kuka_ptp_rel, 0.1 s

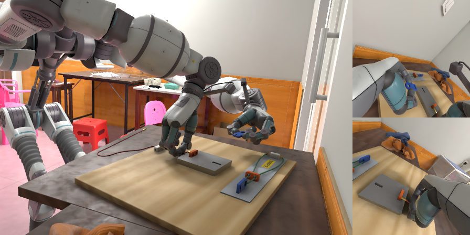R joints 140 10 -117 84 91 -103 159, 788 -14 796, 2 -1 -100, 0 -100 1, 0, tips 24 50 133, 28 66 136, 9 54 92. L joints 97 47 -64 82 128 -34 15, 896 118 846, -14 -92 -37, -99 14 0, 8, tips 25 -37 133, 27 -74 135, 9 -56 78. Torso joints 270. Base. Camera 1256 -577 1078, -63 74 -24, 75 66 6

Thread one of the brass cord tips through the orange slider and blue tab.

R: SET_thumb({thumb_x 0.9, thumb_y 1.7, thumb_z -0.4})
R: SET_index({index_x 0.9, index_y -1.1, index_z -1.3})
R: SET_middle({middle_x 0.0, middle_y -1.0, middle_z -1.0})
L: GRIP(0.0)
